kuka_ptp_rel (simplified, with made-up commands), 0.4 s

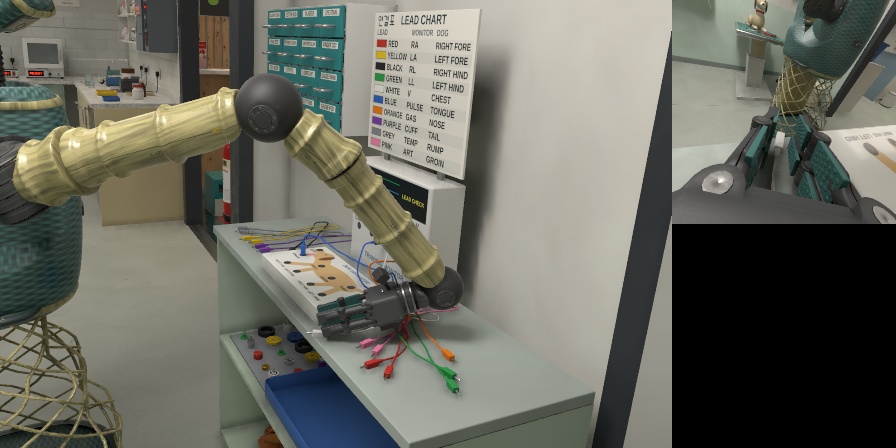R joints 119 36 -2 75 -10 -111 9, 588 -531 798, -84 44 -33, 47 88 -1, 23. Torso joints 495. Base. Camera 55 -1498 1328, 47 84 -29, 88 -48 4

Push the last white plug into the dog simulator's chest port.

PTP_REL {A1 -0.95, A2 -0.06, A3 0.23, A4 -0.37, A5 0.08, A6 0.44, A7 -0.23}
